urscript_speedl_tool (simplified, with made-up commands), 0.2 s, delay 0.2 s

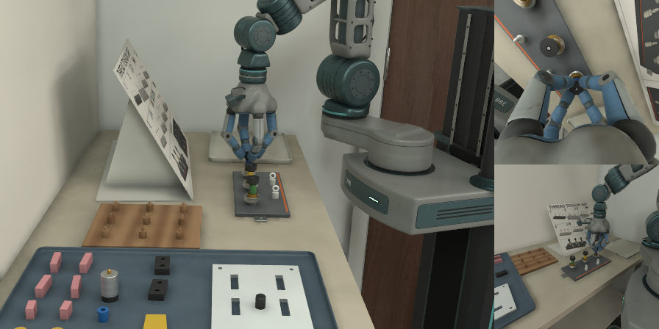R 23 432 1382, 0 100 0, -31 0 95, 17, tips 0 -19 156, 18 0 156, 0 18 157, -18 0 157. Base. Camera 504, 1 32 95, 100 -4 0

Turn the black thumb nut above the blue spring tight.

speedl(in_tool([0.000, 0.000, 0.000, -0.02, 0.00, 1.04]), a=5)
rq_move(251)
set_thumb([0.000, 0.000, 0.000])
set_index([0.000, 0.000, 0.000])
set_middle([0.000, 0.000, 0.000])
set_ring([0.000, 0.000, 0.000])
set_base([0.000, 0.000, 0.00])
